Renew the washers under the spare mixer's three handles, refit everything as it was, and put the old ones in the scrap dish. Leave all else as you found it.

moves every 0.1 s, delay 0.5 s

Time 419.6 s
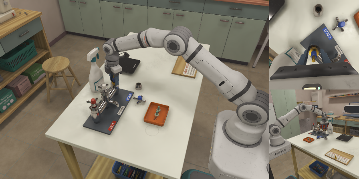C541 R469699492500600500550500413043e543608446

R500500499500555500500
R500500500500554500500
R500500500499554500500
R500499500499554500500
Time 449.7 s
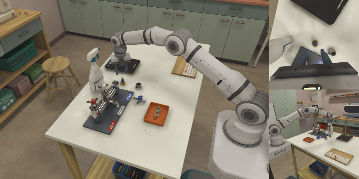C541 R478698514500600500597500523046e547616458

R492515478
R496518490499498500500
R499513497500499500500
hold
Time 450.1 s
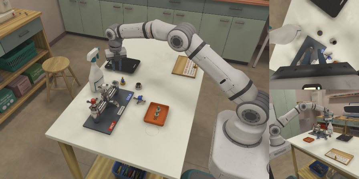C541 R472683500500600500596500529024e547605450

hold
R500500500
hold
hold
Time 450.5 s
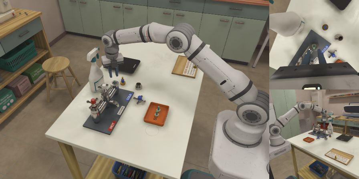C541 R469688492500600500595500532024e545604445

hold
R501506500
R501513500
R500519500
R500518500
R500515500
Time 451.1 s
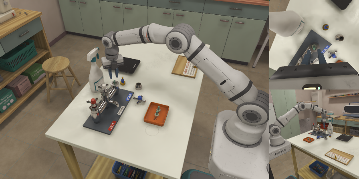C541 R469689492500600500595500532024e545605445

R501511499
hold
R500501500
hold
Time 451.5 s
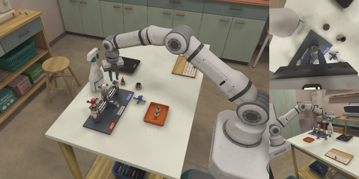C541 R469695492500600500595500532024e544606445

R500500500500499500483
hold
hold
hold
